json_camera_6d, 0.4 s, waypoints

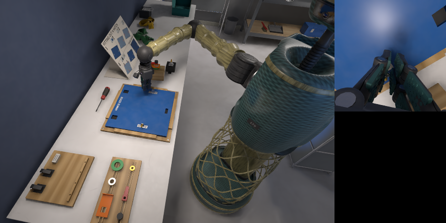R -134 -158 1141, -6 64 76, -48 -69 54, 10. Base. Camera 873, 5 -64 -77
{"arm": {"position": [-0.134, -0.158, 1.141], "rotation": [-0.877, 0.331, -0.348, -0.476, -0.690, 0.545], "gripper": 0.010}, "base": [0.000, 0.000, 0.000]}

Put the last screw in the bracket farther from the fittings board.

{"arm": {"position": [-0.133, -0.157, 1.147], "rotation": [-0.874, 0.338, -0.350, -0.483, -0.690, 0.539], "gripper": 0.000}, "base": [0.000, 0.000, 0.000]}
